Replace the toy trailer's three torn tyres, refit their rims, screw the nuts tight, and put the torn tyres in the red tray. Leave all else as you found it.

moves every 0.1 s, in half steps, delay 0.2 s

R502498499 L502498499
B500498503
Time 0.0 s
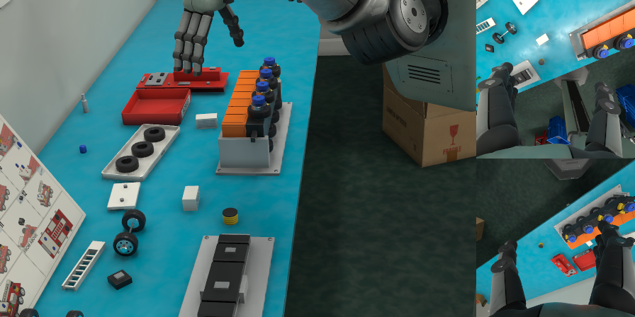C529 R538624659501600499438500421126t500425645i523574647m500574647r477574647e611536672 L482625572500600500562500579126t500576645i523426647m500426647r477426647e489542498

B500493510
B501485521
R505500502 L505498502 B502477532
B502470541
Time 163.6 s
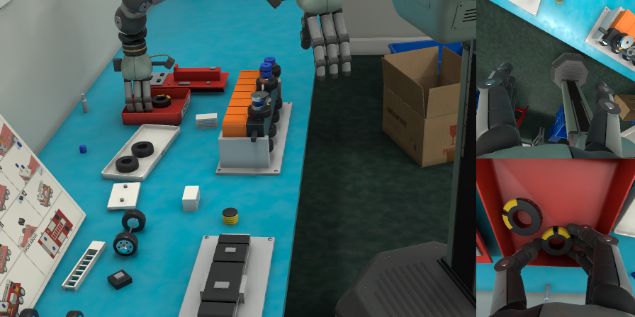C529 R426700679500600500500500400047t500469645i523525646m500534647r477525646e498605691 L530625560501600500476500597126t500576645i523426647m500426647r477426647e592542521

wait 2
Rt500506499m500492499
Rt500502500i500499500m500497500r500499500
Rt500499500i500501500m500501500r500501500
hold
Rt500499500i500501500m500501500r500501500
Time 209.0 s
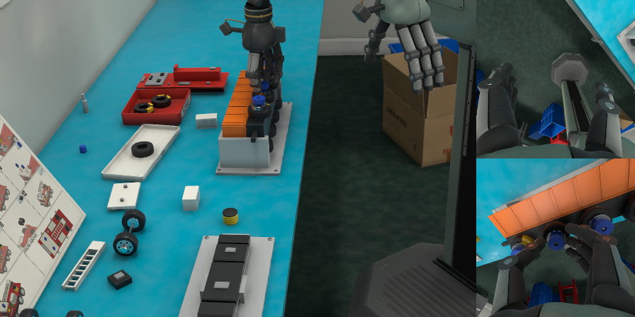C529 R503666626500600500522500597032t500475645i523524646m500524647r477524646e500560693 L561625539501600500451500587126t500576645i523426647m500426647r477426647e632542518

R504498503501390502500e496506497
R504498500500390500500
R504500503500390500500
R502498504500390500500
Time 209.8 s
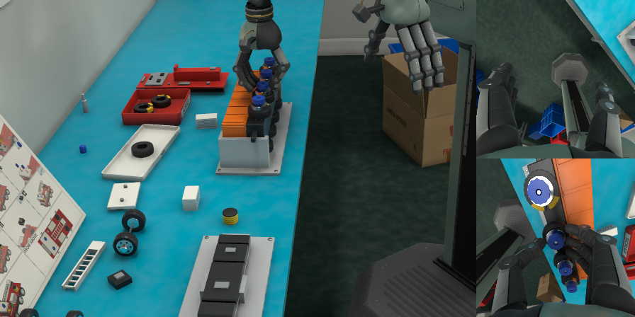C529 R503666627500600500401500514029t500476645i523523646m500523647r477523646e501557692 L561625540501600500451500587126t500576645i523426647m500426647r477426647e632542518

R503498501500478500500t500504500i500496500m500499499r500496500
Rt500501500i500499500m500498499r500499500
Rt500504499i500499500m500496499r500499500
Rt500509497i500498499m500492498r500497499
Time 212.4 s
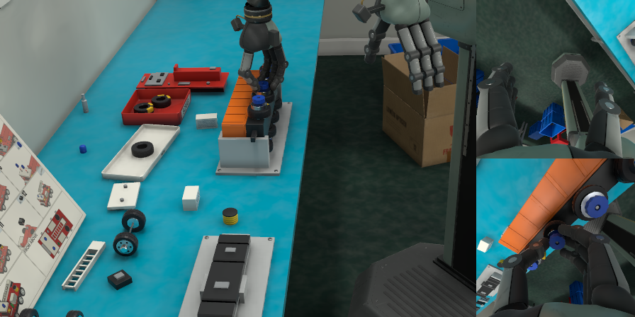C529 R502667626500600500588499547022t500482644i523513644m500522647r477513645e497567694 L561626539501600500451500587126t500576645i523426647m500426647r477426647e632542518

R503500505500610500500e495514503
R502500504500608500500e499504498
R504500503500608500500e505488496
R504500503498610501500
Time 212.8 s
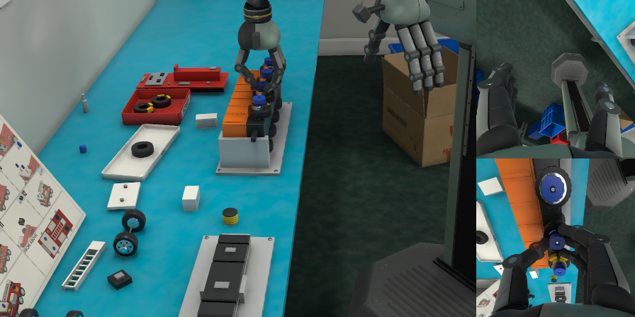C529 R502667627500600500594500467022t500482644i523513644m500522647r477513645e497569695 L561626539501600500451500587126t500576645i523426647m500426647r477426647e632542518

R504500503498612501500e499502498
R504500503500610500500
R503500501500608500500e496506497
R504500500500610500500e502492495
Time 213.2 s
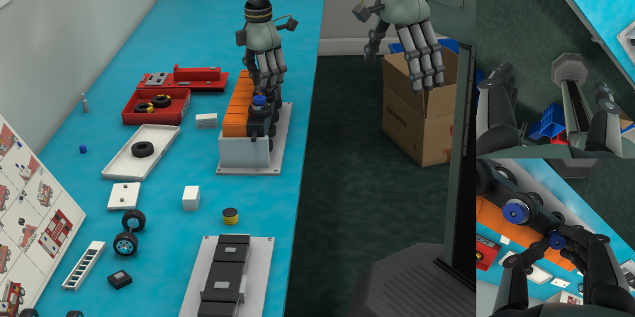C529 R503667627500600500539500408022t500482644i523513644m500521647r477513645e497569696 L561625540501600500451500587126t500576645i523426647m500426647r477426647e632542518

R504500500500612500500
R504500500500610500500e498504496
R504500498500610500500
R504500498500604500500t500508497m500491498
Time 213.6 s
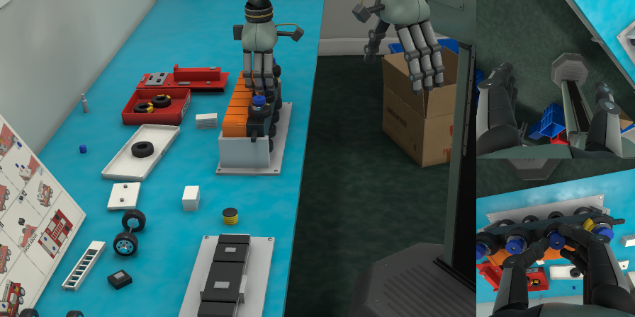C529 R503667627500600500459500409022t500482644i523513644m500521647r477513645e497569696 L561625540501600500451500587126t500576645i523426647m500426647r477426647e632542518

R504500498500564500500t500503499m500497499
R502500499500514500500t500499500m500501500
R502500499500458500500i500501500r500501500e502492495
R502498499500414500500t500499500i500502500m500501500r500502500
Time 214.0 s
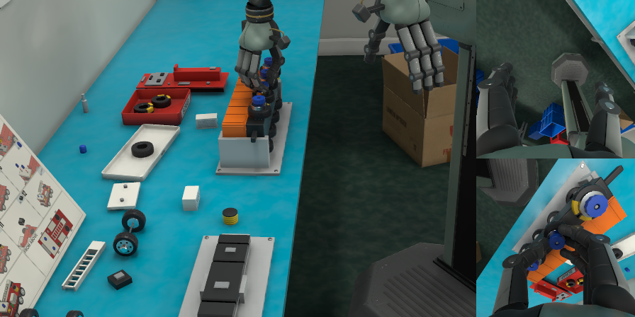C529 R503667627500600500422500438023t500481645i523513644m500522647r477513645e496571696 L561625540501600500451500587126t500576645i523426647m500426647r477426647e632542518

R500498500500394500500t500499500m500501500e505486496
R499498503500392500500t500497500i500504500m500503500r500504500
R499498503501390502500t500494500i500507501m500504500r500507501
R498498501501390502500t500494500i500507502m500502500r500507502e504488494
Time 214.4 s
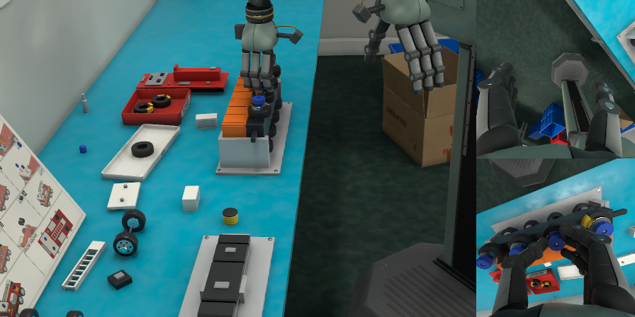C529 R503667627500600500482500402027t500479645i523515644m500524647r477515645e497568695 L561625539501600500451500587126t500576645i523426647m500426647r477426647e632542518

R500498500500388500500t500496500i500506502m500500499r500506502
R500498500500390500500i500504501r500504501e506486495
R501498502501392502500m500499500
R500498500501390502500i500502500r500502500
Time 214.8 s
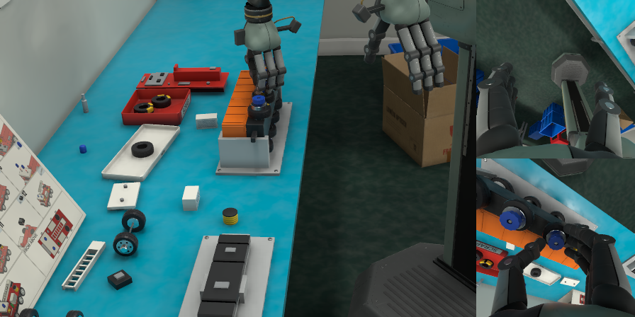C529 R503667627500600500560500420034t500474645i523522646m500525646r477523647e498565695 L561626539501600500451500587126t500576645i523426647m500426647r477426647e632542518

R500498500502390499500e505486491
R500498500500390500500
R502498499501388502500
R503498501501390502500e506484490
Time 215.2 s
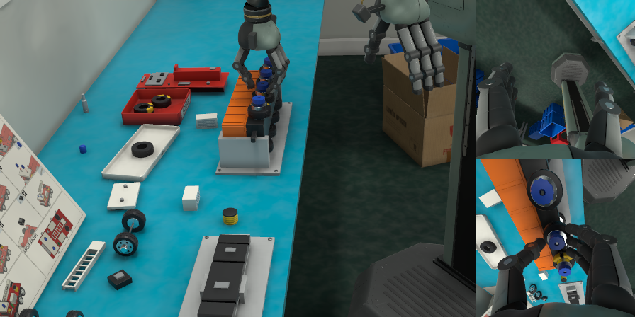C529 R502666627500600500600500491033t500474645i523524646m500525647r477524647e499562694 L561625539501600500451500587126t500576645i523426647m500426647r477426647e632542518

R502498499500390500500
R503498501500390500500
R504498500500392500500e499502498
R503498501501392502500
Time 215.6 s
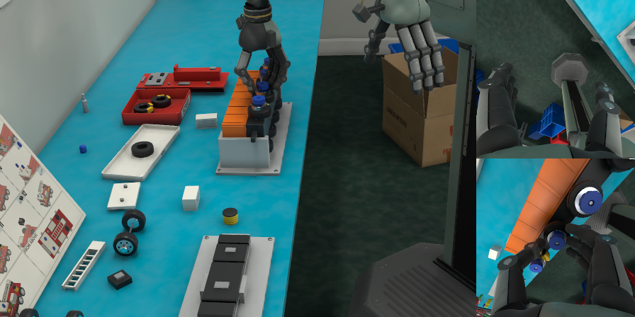C529 R503666626500600500574500568033t500474645i523524646m500525647r477524647e500559692 L561625539501600500451500587126t500576645i523426647m500426647r477426647e632542518

R503498501501390502500
R503498501500390500500
R504498503500390500500e496508502
R503498501500390500500
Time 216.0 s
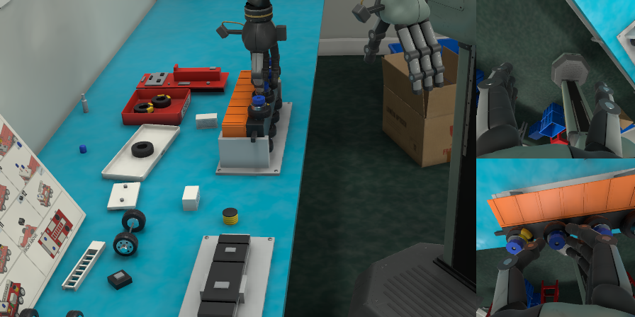C529 R503666626500600500501500600033t500474645i523524646m500525647r477524647e501559692 L561625539501600500451500587126t500576645i523426647m500426647r477426647e632542518

R502500504501392502500
R501498502501390502500
R504498503500390500500e496508502
R504498503500398500500
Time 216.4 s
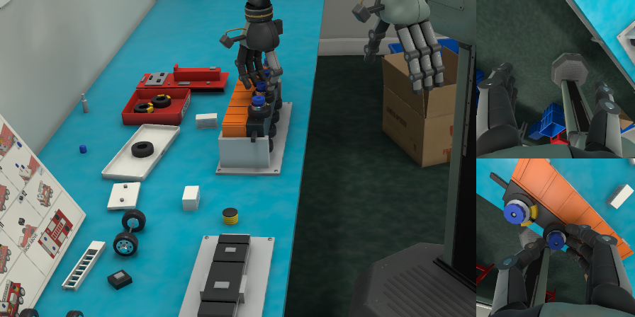C529 R503666626500600500426500568033t500474645i523524646m500525647r477524647e501558692 L561625540501600500451500587126t500576645i523426647m500426647r477426647e632542518

R502500504500436500500
R501498502500476500500
hold
hold
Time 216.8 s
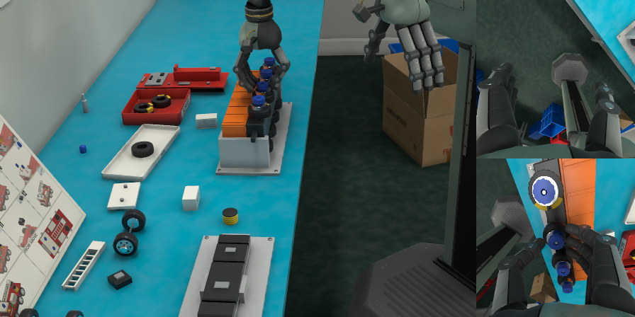C529 R503666626500600500403500524033t500474645i523524646m500525647r477524647e501559693 L561625540501600500451500587126t500576645i523426647m500426647r477426647e632542518

R505498506
R508498512t500502500i500499500m500498500r500498500
R505498511t500505500i500495500m500494500r500495500
R503500505t500509500i500492500r500491500
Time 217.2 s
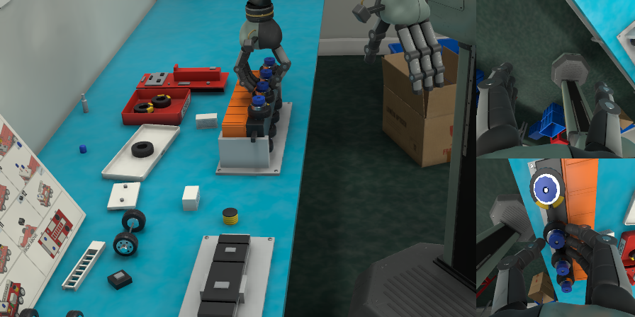C529 R504666627500600500403500524033t500474645i523524646m500525647r477524647e501559694 L561625539501600500451500587126t500576645i523426647m500426647r477426647e632542518

Rt500505500i500494500m500494500r500495500
R503500501500506500500t500505500i500496500m500499499r500495500
R504498500500530500500t500504500i500496500r500496500
R506498499500554500500t500510497i500496499m500493498r500495499
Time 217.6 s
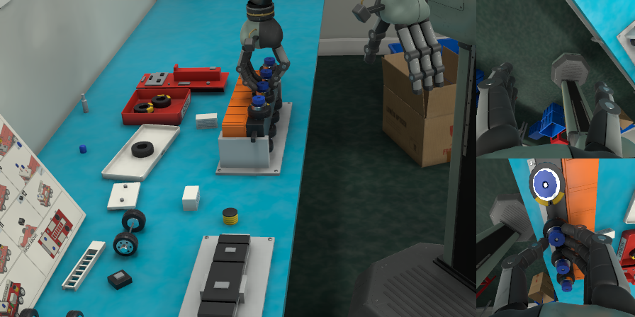C529 R504666628500600500404500526023t500480645i523518646m500521647r477517647e501559694 L561625539501600500451500587126t500576645i523426647m500426647r477426647e632542518

R504498498500566500500t500515494i500494498m500489497r500493497
R503498496500568500500i500494498m500488497r500494497
R503498496498568501500t500513494i500494498m500488497r500495498
R503498496498570501500t500514493i500493497m500487496r500497499
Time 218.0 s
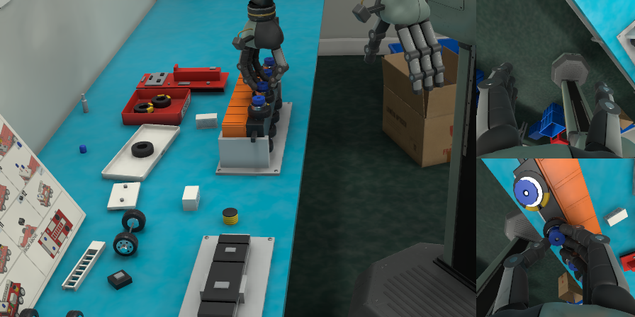C529 R505666628500600501425500566019t500484644i523515646m500521647r477511645e500561694 L561625540501600500451500587126t500576645i523426647m500426647r477426647e632542518

R501498497500568500500t500513494
R501498497500568500500t500514494i500492497m500486496r500498500e497504495
R501498497498568501500t500513495i500493498r500499500
R501498497497568499500
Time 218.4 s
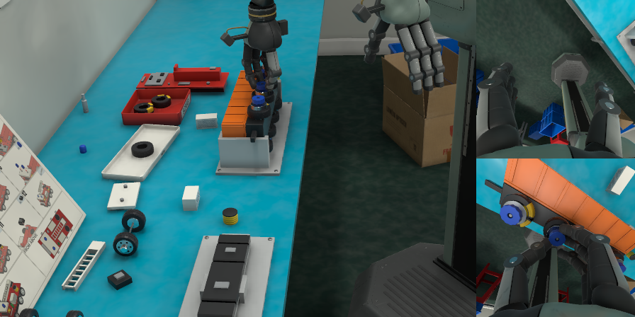C529 R505666627500600500468500595018t500485644i523515646m500521647r477508644e499563693 L561625539501600500451500587126t500576645i523426647m500426647r477426647e632542518

R501498497499568498500
R499498498500568500500e497504495
R499498498500568500500i500494498m500487497
R499498498500568500500t500512495
